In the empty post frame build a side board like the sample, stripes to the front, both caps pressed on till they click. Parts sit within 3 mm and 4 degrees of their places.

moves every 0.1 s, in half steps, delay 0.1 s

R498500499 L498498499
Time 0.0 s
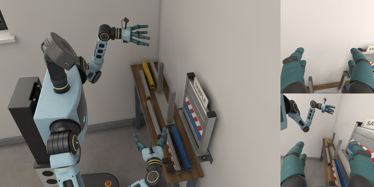C544 R509731426493507600598481508112t519434631i519566631m481566631r481434631e443750348 L507689561599510503504494400112t519566631i519434631m481434631r481566631e424754560

L499498496502502501500
L506498481506508502500
L519498453513520506500e524486510
L533498420524534512500e543474517
R498498499 L541500387536550518500e559462525
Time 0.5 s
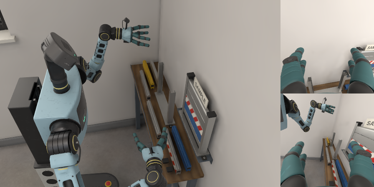C544 R509731426493507600598481508112t519434631i519566631m481566631r481434631e443750348 L508689558599512499500497400112t519566631i519434631m481434631r481566631e425753561

L541508362550562522500e566444531
L533520347563572526500e568428536
L518534347575576529500e568414538
L503550363582578534500
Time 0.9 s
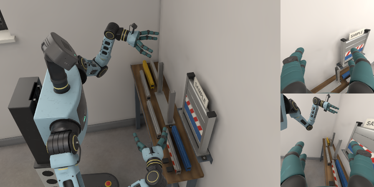C544 R509731426493507600598481508112t519434631i519566631m481566631r481434631e444750348 L515690536593526474468520407112t519566631i519434631m481434631r481566631e436745565

L486566391585578537500
L474576429584574541500e531394535
L465578466577566543500e515396532
L458574502568558544500e499402531
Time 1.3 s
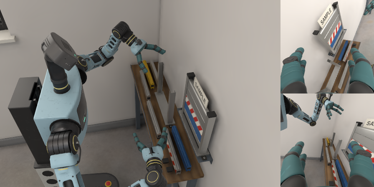C544 R509731426493507600598481508112t519434631i519566631m481566631r481434631e443750348 L515701516569560459428546447112t519566631i519434631m481434631r481566631e445728572

L454564526556548542500e490414524
L457552539544538541500e483432522
L460538542531530535500e480446517
L468526536521520527500e487458508
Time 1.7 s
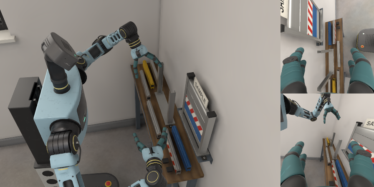C544 R509731426493507600598481508112t519434631i519566631m481566631r481434631e443750348 L507713517540586469408538488112t519566631i519434631m481434631r481566631e443713576

L478514524514512517500e489478507
L488506513508506509500e500488500
hold
L496500501
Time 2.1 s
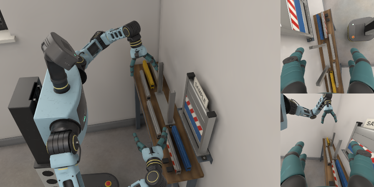C544 R509730426493507600598481508112t519434631i519566631m481566631r481434631e443750348 L503717523526593475404527500112t519566631i519434631m481434631r481566631e441708578

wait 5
L496498499
hold
hold
hold
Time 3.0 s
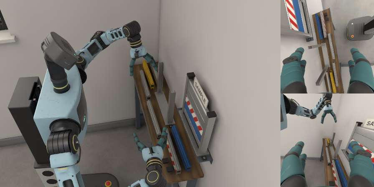C544 R509730426493507600598481508112t519434631i519566631m481566631r481434631e443749348 L503717523526594476404527500112t519566631i519434631m481434631r481566631e441708578

R497498503489504496500 L494514494503496497500
R496496505476506495500 L492532487508492494500
R493496508464510493500 L489552482513488492500
R493494508461512492500 L488560477516486490500
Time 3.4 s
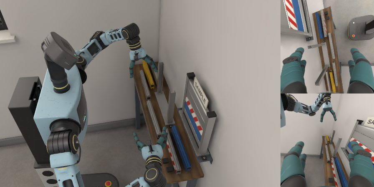C544 R509730427496515599598480507112t519434631i519566631m481566631r481434631e444748347 L502720522528594479404528498112t519566631i519434631m481434631r481566631e440708578

R493496510459512491500 L488556479515486492500
R495494511457512491500 L491544482513488493500
R494496513456512493500 L493526489
R496494513456512493500
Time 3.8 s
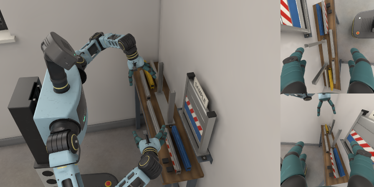C544 R508730429504541591597477506112t519434631i519566631m481566631r481434631e447737340 L501729518534594490406533493112t519566631i519434631m481434631r481566631e439710578

R494494513458512493500 L496504499
R495494511459512491500
R495494511459512491500
R495496511457512491500
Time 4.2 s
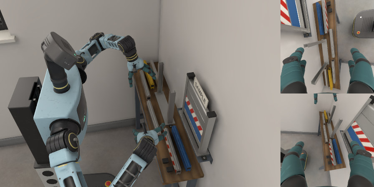C544 R508730431511560580597475505112t519434631i519566631m481566631r481434631e452731339 L501730518534594490406533493112t519566631i519434631m481434631r481566631e439710578

R494496513457512491500
R494496513457512491500
R496494513459512491500
R494494513459512491500
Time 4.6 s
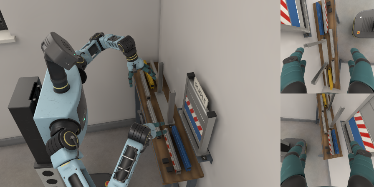C544 R508730432519577561596472505112t519434631i519566631m481566631r481434631e461727342 L501730518534594490406533493112t519566631i519434631m481434631r481566631e439710578

R493496515457512491500
R493496515457514491500
R495496515457514491500
R495496515459512491500e565458560
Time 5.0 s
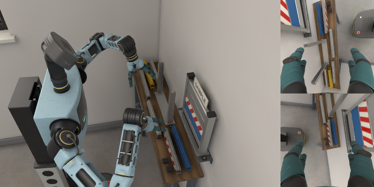C544 R507730435528589536595468505112t519434631i519566631m481566631r481434631e476722352 L501730518534594490406533493112t519566631i519434631m481434631r481566631e439710578

R496496513461510492500e555448551
R495496509466510494500e543444543
R496496505478506495500e527458529
R496498501 Le500494500
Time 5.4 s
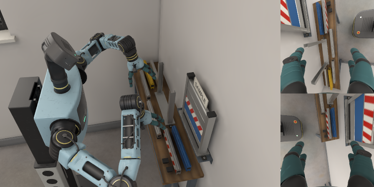C544 R507730436532593517594466507112t519434631i519566631m481566631r481434631e482716359 L501730519534594490406533493112t519566631i519434631m481434631r481566631e439711578

L497498497501500498500
hold
R499500497500500500500
hold
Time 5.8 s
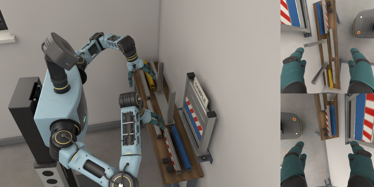C544 R507730436533593515594466507112t519434631i519566631m481566631r481434631e484713360 L501730518534593490406534493112t519566631i519434631m481434631r481566631e439710578

B501503501
B505511503
B510522506
L501502509 B514534509
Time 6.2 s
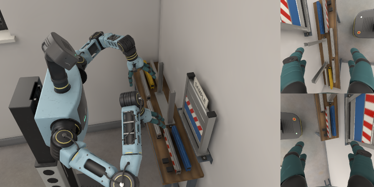C544 R509730440533593516594466508112t519434631i519566631m481566631r481434631e486713366 L501729522535593491406534493112t519566631i519434631m481434631r481566631e440710584

B518544512
B521552514
B523557516
B523559516
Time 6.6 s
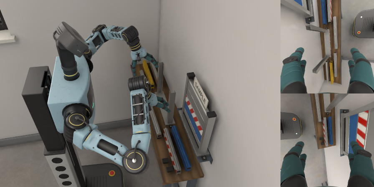C544 R516730464532593516593466511112t519434631i519566631m481566631r481434631e494713384 L506730546535593492407534489112t519566631i519434631m481434631r481566631e440710600

B523557516
B522554515
B520548513
B516540511
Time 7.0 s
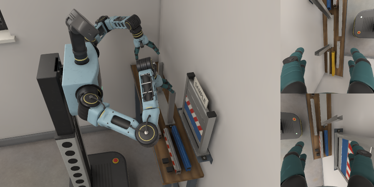C544 R522730495531593517593466516112t519434631i519566631m481566631r481434631e505713413 L509730576535593493407534485112t519566631i519434631m481434631r481566631e441710627

B512529508
B507518505
hold
hold
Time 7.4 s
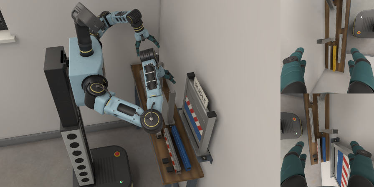C544 R525730509531593518592466518112t519434631i519566631m481566631r481434631e510713429 L510730590535593494408534483112t519566631i519434631m481434631r481566631e442710641

hold
hold
hold
hold
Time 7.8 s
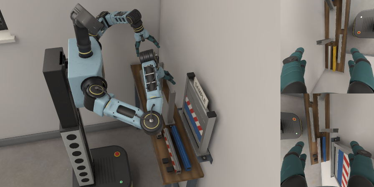C544 R525730507531593518592466517112t519434631i519566631m481566631r481434631e510713429 L510730588535593494408534483112t519566631i519434631m481434631r481566631e441710642

hold
hold
R495518482499500497500t500502500i500498500m500498500r500502500e490498478 L500514479t500498500i500502500m500502500r500498500
R494538467497502497500t500512500i500488500m500488500r500512500e478492457 L503532463502500501500t500488500i500512500m500512500r500488500
